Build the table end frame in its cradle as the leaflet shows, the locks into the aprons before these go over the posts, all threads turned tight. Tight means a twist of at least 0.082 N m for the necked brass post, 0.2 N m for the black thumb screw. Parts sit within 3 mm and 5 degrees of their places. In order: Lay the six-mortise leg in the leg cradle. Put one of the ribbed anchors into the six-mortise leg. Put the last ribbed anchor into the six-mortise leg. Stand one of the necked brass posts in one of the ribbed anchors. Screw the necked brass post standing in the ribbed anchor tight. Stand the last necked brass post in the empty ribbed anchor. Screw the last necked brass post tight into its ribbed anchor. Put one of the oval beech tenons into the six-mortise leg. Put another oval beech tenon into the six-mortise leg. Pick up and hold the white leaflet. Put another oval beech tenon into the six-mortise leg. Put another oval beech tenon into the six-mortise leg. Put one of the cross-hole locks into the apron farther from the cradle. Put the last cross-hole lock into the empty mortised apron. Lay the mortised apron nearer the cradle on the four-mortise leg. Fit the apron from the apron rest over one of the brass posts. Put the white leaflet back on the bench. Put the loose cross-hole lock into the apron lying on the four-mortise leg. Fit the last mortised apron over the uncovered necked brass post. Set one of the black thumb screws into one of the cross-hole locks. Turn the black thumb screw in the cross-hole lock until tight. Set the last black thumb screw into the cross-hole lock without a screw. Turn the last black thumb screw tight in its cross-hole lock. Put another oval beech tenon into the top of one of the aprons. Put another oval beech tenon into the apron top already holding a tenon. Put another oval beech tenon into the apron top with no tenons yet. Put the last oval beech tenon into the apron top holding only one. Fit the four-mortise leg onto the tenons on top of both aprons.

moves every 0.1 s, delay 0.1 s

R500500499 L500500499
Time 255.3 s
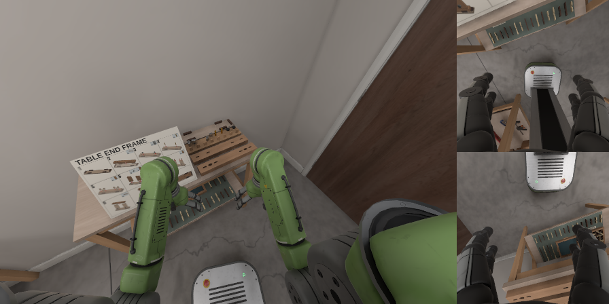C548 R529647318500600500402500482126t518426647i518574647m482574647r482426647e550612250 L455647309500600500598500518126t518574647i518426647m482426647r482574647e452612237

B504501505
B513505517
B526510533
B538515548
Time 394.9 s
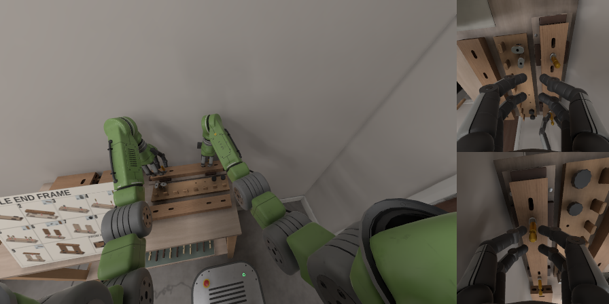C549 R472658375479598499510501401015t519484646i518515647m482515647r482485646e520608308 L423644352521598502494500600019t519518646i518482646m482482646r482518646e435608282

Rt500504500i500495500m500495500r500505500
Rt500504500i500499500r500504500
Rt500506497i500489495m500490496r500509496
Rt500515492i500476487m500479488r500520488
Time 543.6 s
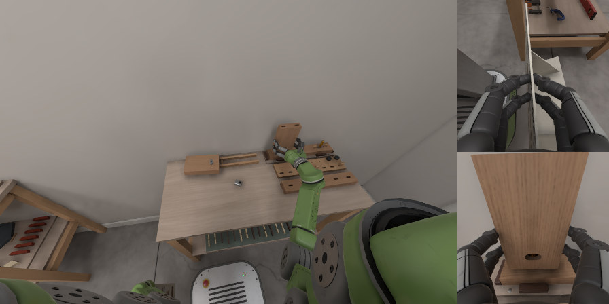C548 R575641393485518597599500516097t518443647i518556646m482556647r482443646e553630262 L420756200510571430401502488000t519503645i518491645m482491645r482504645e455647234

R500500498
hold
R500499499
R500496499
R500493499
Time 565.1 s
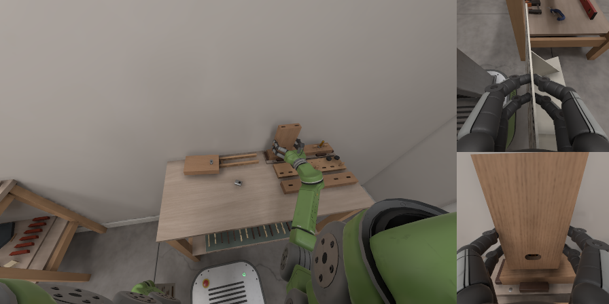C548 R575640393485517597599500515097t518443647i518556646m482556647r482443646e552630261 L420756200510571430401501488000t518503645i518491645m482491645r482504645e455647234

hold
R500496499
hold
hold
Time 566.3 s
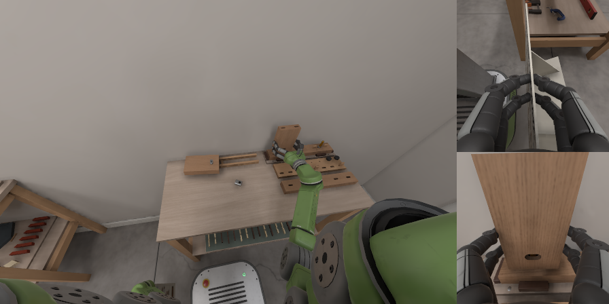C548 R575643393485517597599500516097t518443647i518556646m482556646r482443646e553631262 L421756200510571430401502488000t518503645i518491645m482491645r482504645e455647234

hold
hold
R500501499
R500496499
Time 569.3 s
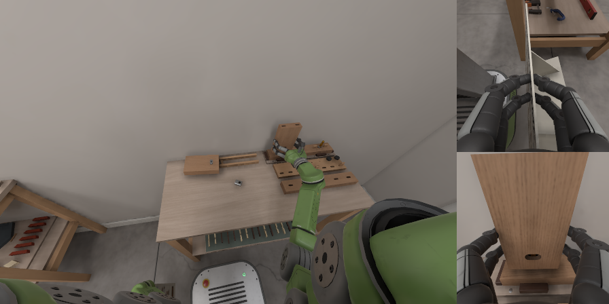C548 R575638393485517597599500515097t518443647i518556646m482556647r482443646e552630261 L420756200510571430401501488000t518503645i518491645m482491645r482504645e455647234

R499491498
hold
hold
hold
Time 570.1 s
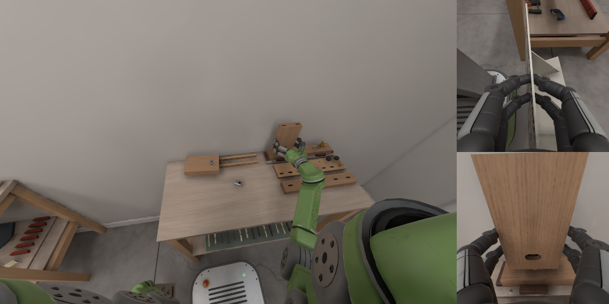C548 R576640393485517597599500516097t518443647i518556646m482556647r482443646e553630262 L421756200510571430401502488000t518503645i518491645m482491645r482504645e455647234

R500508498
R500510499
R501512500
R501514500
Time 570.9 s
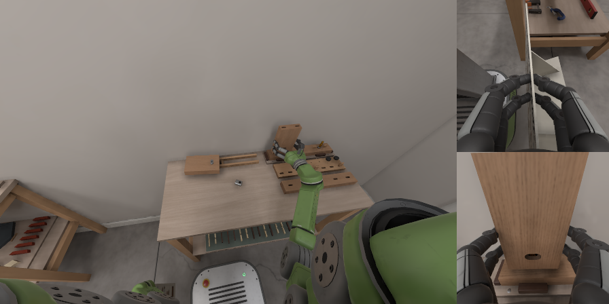C548 R576642394485515598599499516097t519443647i518556646m482556646r482443646e554631264 L421757201510571431401502488000t518503645i518491645m482491645r482504645e455647236

R500500500
R501491500
R501482500
R500477499
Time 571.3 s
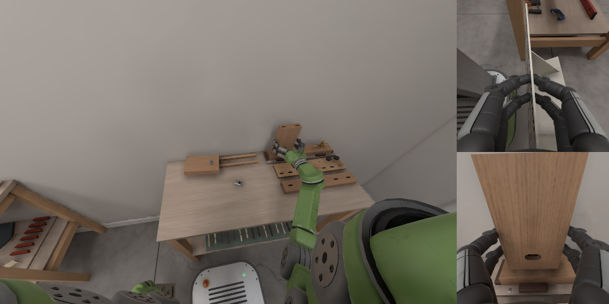C548 R576640393485517597599500516097t518443647i518556646m482556647r482443646e553630262 L420756200510571430401501488000t518503645i518491645m482491645r482504645e454647234

R500481498
R499489498
hold
R500499499
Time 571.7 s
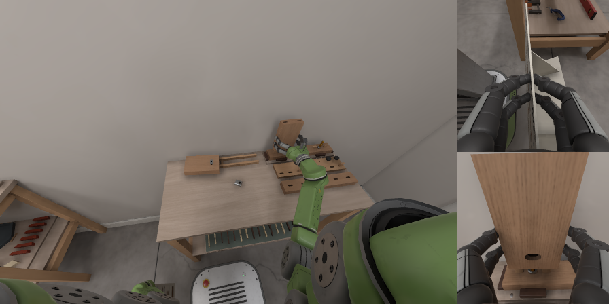C548 R576634393485517597599500515097t518443647i518556646m482556646r482443646e553629263 L420756200510571430401502488000t518503645i518491645m482491645r482504645e455647234

hold
hold
hold
R498514498
R497528497
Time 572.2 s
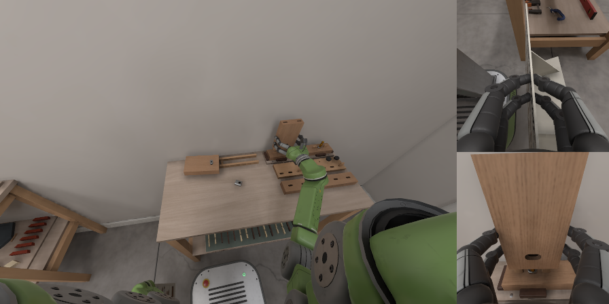C548 R576634393485517597599500515097t518443647i518556646m482556646r482443646e553629262 L420756200510571430401501488000t518503645i518491645m482491645r482504645e455647234

R498526497
R500510499
R500503499
R499503498
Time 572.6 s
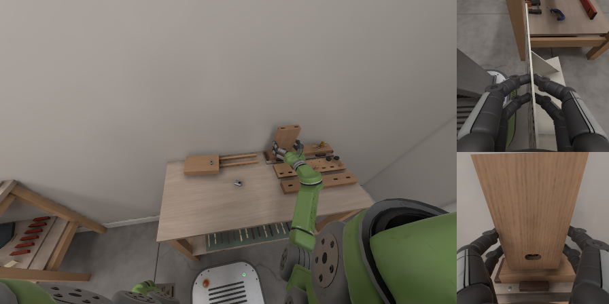C548 R575643393485517597599499515097t518443647i518556646m482556646r482443646e553631262 L420756200510571430401501488000t518503645i518491645m482491645r482504645e454647234

R499505498
R499506499
R499507499
hold
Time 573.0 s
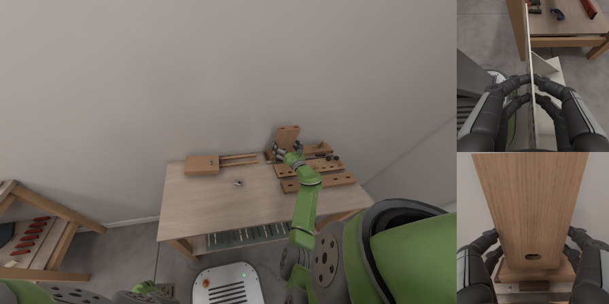C548 R575643393485516598599500515097t519443647i518556646m482556646r482443646e553632262 L421756201510571430401502488000t518503645i518491645m482491645r482504645e455647235

hold
R499502499
R499497499
R499489499
R500481499
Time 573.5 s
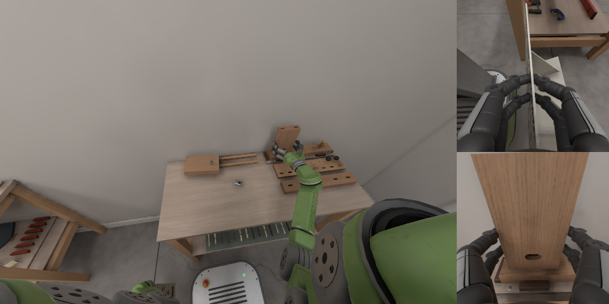C548 R575643393485517597599500515097t518443647i518556646m482556646r482443646e553631262 L420756200510571430401502488000t518503645i518491645m482491645r482504645e454647235

R500476499
R500478498
R500483498
R500488498
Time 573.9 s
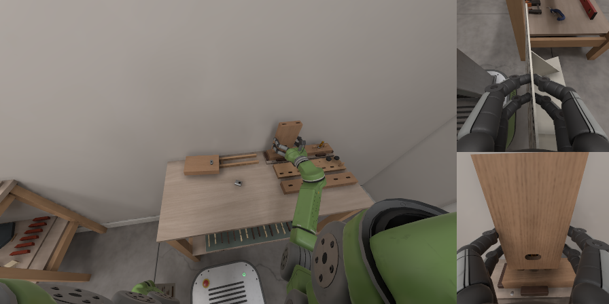C548 R575636393485517597599499515097t518443647i518556646m482556646r482443646e553629262 L420756200510571430401502488000t518503645i518491645m482491645r482504645e455647234

R500492499 Lt501474482i499537474m499537473r499469479
hold
R500498499
hold
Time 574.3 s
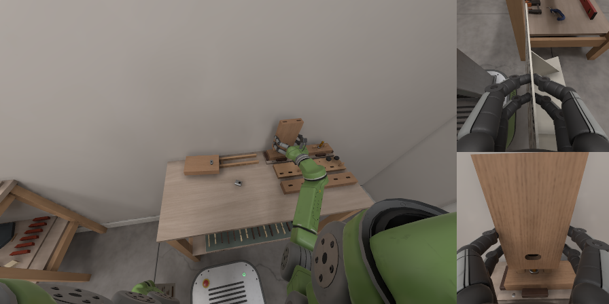C548 R575633393485517597599500515097t518443647i518556646m482556646r482443646e553629262 L420756200510571430401502488000t519503645i518491645m482491645r482504645e455647234

R500497499
R500492499
R500487499
R500481499
R501477499500499502500e501490502 Le501501500
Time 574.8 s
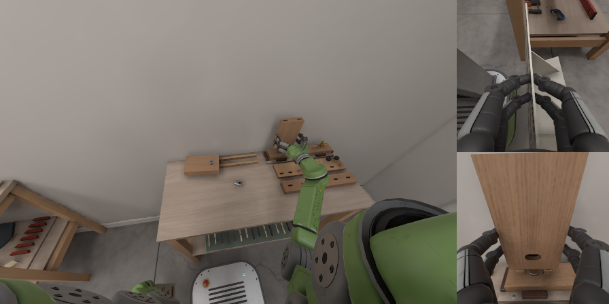C548 R575631393485517597599499515097t518443647i518556646m482556646r482443646e553628262 L420756200510571430401502488000t519503645i518491645m482491645r482504645e455647234

R504469500503498514500
R506464501505496527500
R506464502505493538500
R504468502504490544500i499449492m499449492r499551492
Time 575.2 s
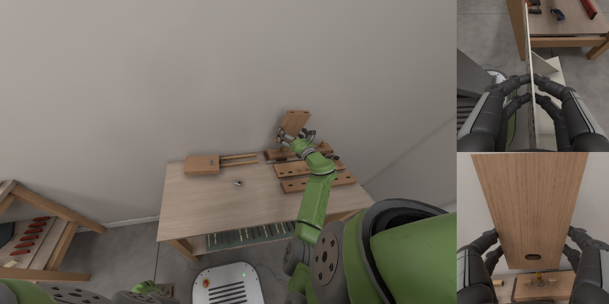C548 R576619394479511597597518518097t518443647i518556646m482556646r482443646e555625265 L421756200510571430401502488000t519503645i518491645m482491645r482504645e455647234

R501472500503487546500i499449492m499449492r499551492
R499474497503486546500i499449492m499449492r499551492
R499476493501485545500i499449492m499449492r499551492
R498477490500483545500i499449492m499449492r499551492
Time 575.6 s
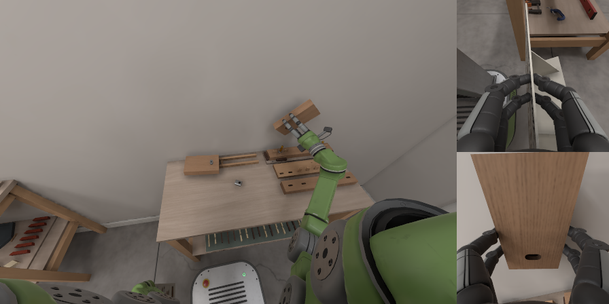C548 R576607394463488592562570534097t518443647i518556646m482556646r482443646e559625270 L420756200510571430401501488000t519503645i518491645m482491645r482504645e455647234

R499478487500482544500i499449492m499449492r499551492
R499481486500481543500i499449492m499449492r499551492
R500482485500479542500i499449492m499449492r499551492e502498503 Le501501500
R501483484500478542500i499449492m499449492r499551492e501498503
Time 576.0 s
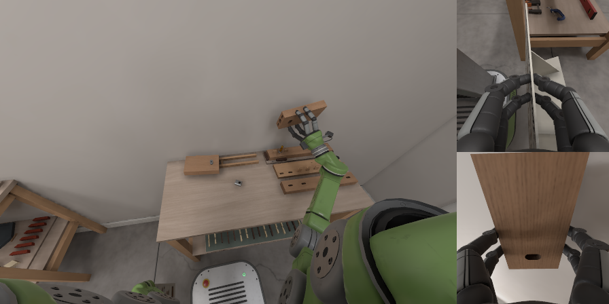C548 R576598389457463582498592540097t518443647i518556646m482556646r482443646e561625273 L420756200510571430401501488000t519503645i518491645m482491645r482504645e455647234

R502484482500477541500i499449492m499449492r499551492e499500501
R503486481501475540500i499449492m499449492r499551492e498502501
R504488480502474540500i498449492m498449492r498551492e498500501 Le500501500
R505489480502473539500i498449492m498449492r498551492
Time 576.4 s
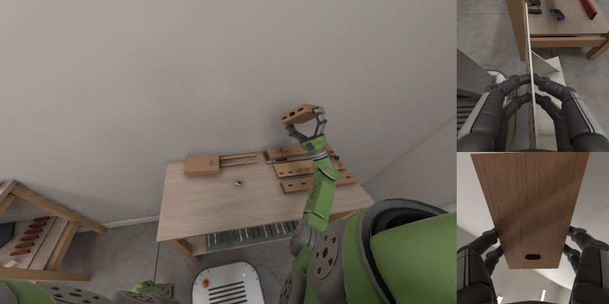C548 R577591382461439569436571527097t518443647i518556646m482556647r482443646e561625273 L420756200510571430401501488000t519503645i518491645m482491645r482504645e455647234

R506491480503471538500i498449492m498449492r498551492
R507493480504470537500i498449492m498449492r498551492
R507495480505469536500i498449492m498449492r498551492
R507496480506468534500i498449492m498450492r498551492
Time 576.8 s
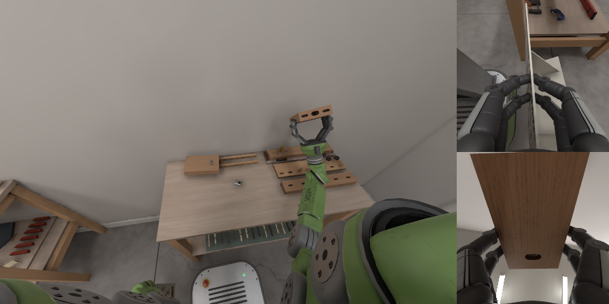C548 R580588374476419554403524493097t518443647i518556646m482556647r482443646e559625273 L420756200510571430401501488000t519503645i518491645m482491645r482504645e455647234

R507497481508467533500i498449492m498450492r498551492
R508498481510467533500i498449492m498450492r498551492
R508500482512466532500t501533498i498449492m498450492r498551492
R507501484513468529500i498449492m498450492r498551492
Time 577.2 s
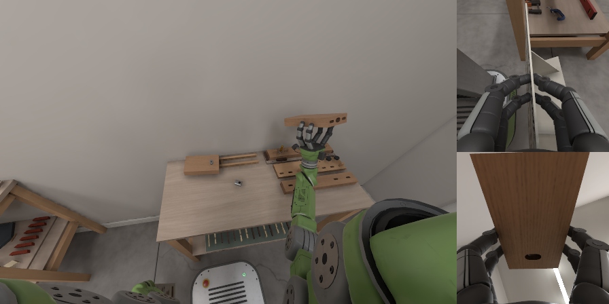C548 R584587366497408539416481449097t518443647i518556646m482556647r482443646e557626273 L420756200510571430401501488000t519503645i518491645m482491645r482504645e455647234

R505500490509480518500i498449492m498450492r498551492e496496502 Le501501500
R502498495504492507500i498449492m498450492r498552492
Ri498449492m498450492r498552492
Ri498449492m498450492r498551492
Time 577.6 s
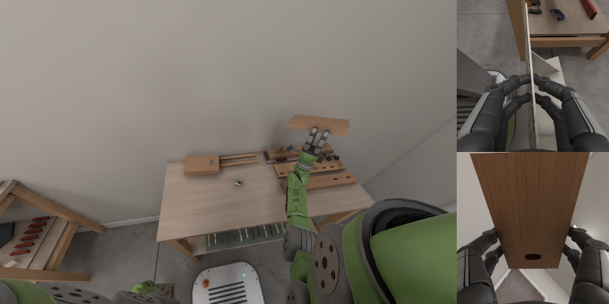C548 R587587362513405530443468424097t519443647i518556646m482556647r482443646e555624273 L420756200510571430401501488000t519503645i518491645m482491645r482504645e455647234

R499498499i498449492m498450492r498551492
Ri498449492m498450492r498551492
Ri498449492m498450492r498552492
R499498498i498449492m498450492r498552492
Ri498449492m498450492r498551492
Ri498449492m498450492r498551492
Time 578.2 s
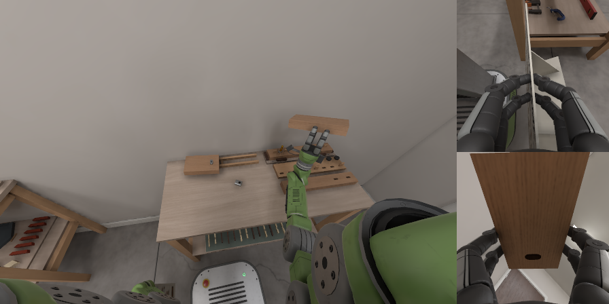C548 R587587361513405530443468424097t519443647i518556646m482556647r482443646e555625273 L420756200510571430401501488000t519503645i518491645m482491645r482504645e455647234

Ri498449492m498450492r498551492
Ri498449492m498450492r498551492
R501499496504493506500i498449492m498450492r498551492
R505501491511480517500i498449492m498450492r498551492
R507502487517470525500i498449492m498450492r498551492 Lt499474482
R508503486521466527500i498449492m498450492r498551492
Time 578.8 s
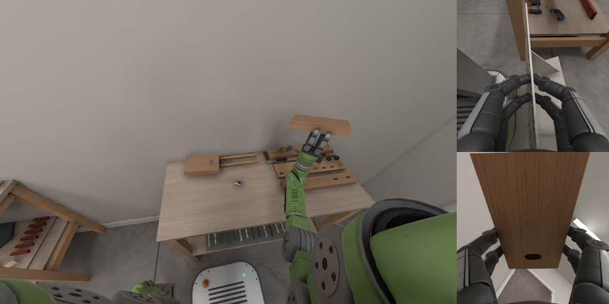C548 R588588360519405526456468416097t519443647i518556646m482556647r482443646e555625273 L420756200510571430401501488000t519503645i518491645m482491645r482504645e455647234

R508503486524467526500i498449492m498450492r498551492
R509504488527468525500i498449492m498450492r498551492
R509504489529470525500i498449492m498450492r498551492
R509505491531471524500i498449492m498450492r498551492
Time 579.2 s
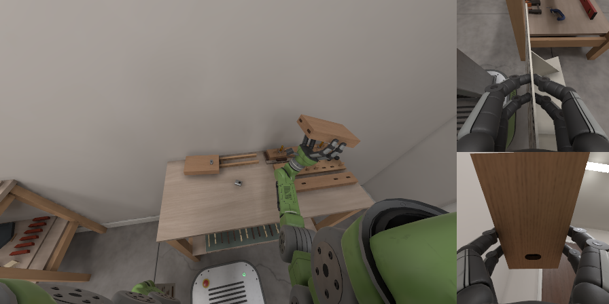C548 R592590354545412511510492401097t519443647i518556646m482556647r482443646e552624274 L420756200510571430401502488000t518503645i518491645m482491645r482504645e455647234

R509506492533473523500i498449492m498450492r498551492e494493508
R509507493534476523500i498449492m498450492r498551492e494492508
R509510494536479524500i498449492m498450492r498551492e494493508
R510512495537482524500i498449492m498449492r498551492e494494509
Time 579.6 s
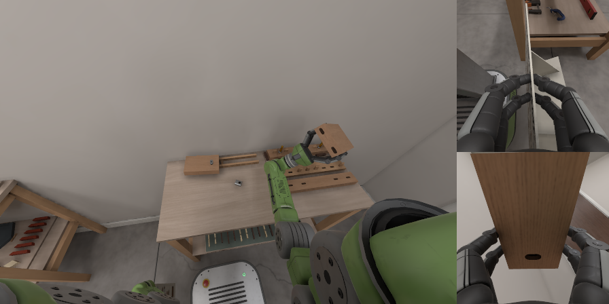C548 R597595351571430498541544420097t519443647i518556646m482556646r482443646e549622277 L421756200510571430401502488000t518503645i518491645m482491645r482504645e455647234

R510515496539485523500i498449492m498449492r498551492e495493509
R510517497540488524500i498449492m498449492r498551492e496493509
R509520498540491525500i498449492m498449492r498551492e497493509
R508523499539495526500i498449492m498449492r498551492e498493509
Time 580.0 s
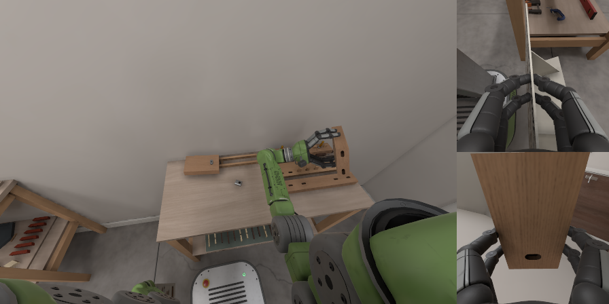C548 R601602350592463487531589468097t519443647i518556646m482556647r482443646e547619281 L420756200510571430401501488000t518503645i518491645m482491645r482504645e455647234

R506526500539499526500i498449492m498449492r498551492e499492510
R505529501539503527500i498449492m498449492r498551492
R503530502538506529500i498449492m498449492r498551492
R501531503536509530500i498449492m498449492r498551492
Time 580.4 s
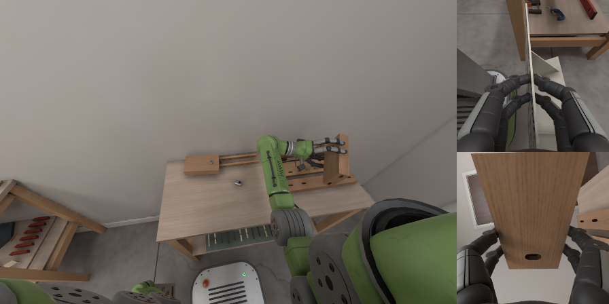C548 R604614350598510482495597524097t519443647i518556646m482556646r482443646e547616285 L421756200510571430401502488000t518503645i518491645m482491645r482504645e456647234

R500532502534512531500i498449492m498449492r498551492
R498532501533514532500i498449492m498449492r498551492
R497530500531517532500i498449492m498449492r498551492
R496529498528519533500i498449492m498449492r498551492
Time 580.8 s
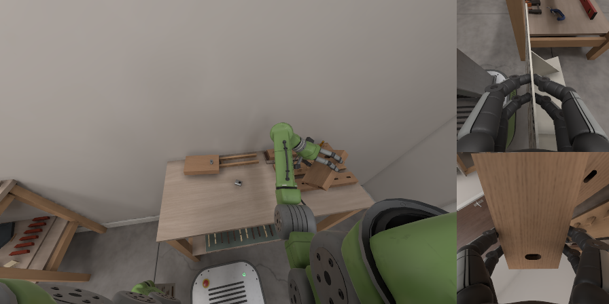C548 R604630351579559485466564569097t519443647i518556646m482556647r482443646e550616287 L421756200510571430401502488000t518503645i518491645m482491645r482504645e456647234

R496528494525520534500i498449492m498450492r498551492e519502494
R496527490523521535500i498449492m498450492r498551492e519501487
R497524487518519530500i498449492m498450492r498551492e516502483
R498520487511515522500i498449492m498450492r498551492e510504484
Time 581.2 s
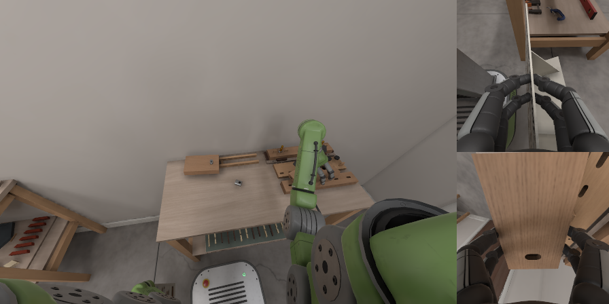C548 R601644350539592496471516594097t519443647i518556646m482556646r482443646e558617284 L420756200510571430401501488000t518503645i518491645m482491645r482504645e455647234

R498514490506509513500t500533498i498449492m498450492r498551492e505504489
R499507495502504506500i498449492m498450492r498551492e502502495
Ri498449492m498450492r498551492e501499498
Ri498449492m498450492r498551492
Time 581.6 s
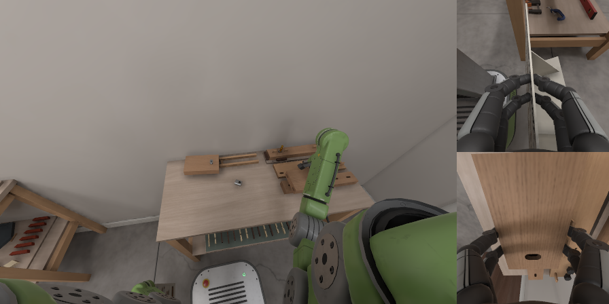C548 R599650347517598503484500599097t519443647i518556646m482556647r482443646e560619280 L420756200510571430401501488000t518503645i518491645m482491645r482504645e455647234

Ri498449492m498450492r498551492
R499500498i498449492m498450492r498551492
R500504498500499501500i498449492m498450492r498551492
R500508499i498449492m498450492r498551492
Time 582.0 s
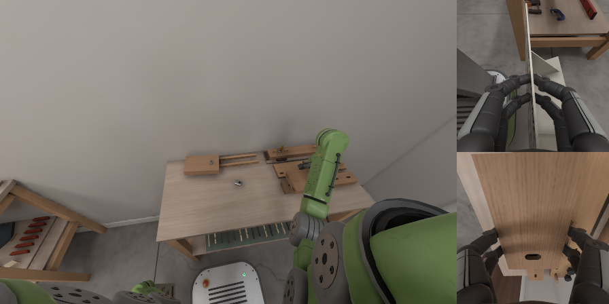C548 R600651347517598502484500599097t519443647i518556646m482556647r482443646e560619280 L420756200510571430401501488000t518503645i518491645m482491645r482504645e455647234

R500511499i498449492m498450492r498551492
R500510499i498449492m498450492r498551492
R500508499i498449492m498450492r498551492
R500504499i498449492m498450492r498551492
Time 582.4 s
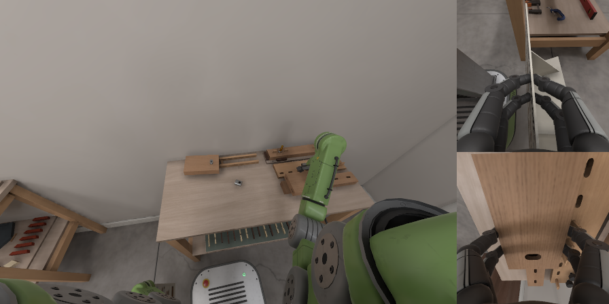C548 R600656347516599502483500599097t519443647i518556646m482556647r482443646e560622279 L420756200510571430401501488000t518503645i518491645m482491645r482504645e455647234

Ri498449492m498450492r498551492
Ri498449492m498450492r498551492
Ri498449492m498450492r498551492
Ri498449492m498450492r498551492
R500500499t500517501i499473500m499474500r499527500
Rt500501500i500500501m500500501r500500501
Rt500499500i500501500m500501500r500499500
